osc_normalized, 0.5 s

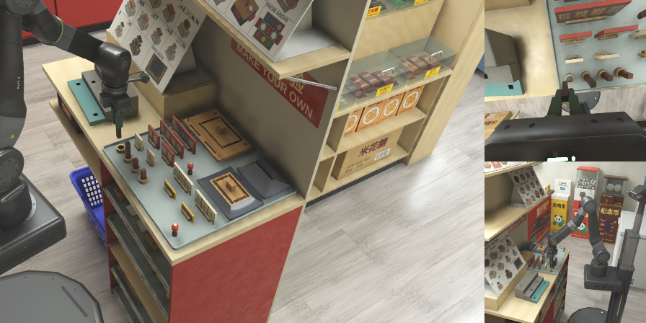R 453 28 113, 0 0 -100, -20 -98 0, 12. Base. Camera -240 -1009 1179, 57 44 -69, 70 -70 12

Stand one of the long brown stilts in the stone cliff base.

[0.132, 0.662, 0.071, 0.005, 0.001, -0.030, 1.00, 0.000, 0.000, 0.000]
